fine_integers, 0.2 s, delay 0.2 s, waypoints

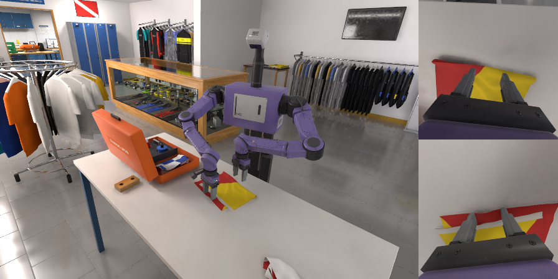R 523 -27 25, 0 0 -100, -40 -92 0, 55. L 336 57 56, 0 0 -100, 40 92 0, 56. Base. Camera 1385 456 776, -79 -45 -41, -51 86 2
52330,-2688,2474,-30742,6412,47,5517,33566,5670,5590,6366,30743,18,5640,0,0,0

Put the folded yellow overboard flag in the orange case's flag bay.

52056,-2616,2474,-30728,6477,45,5517,33566,5670,4590,6582,30682,63,5640,1,0,3
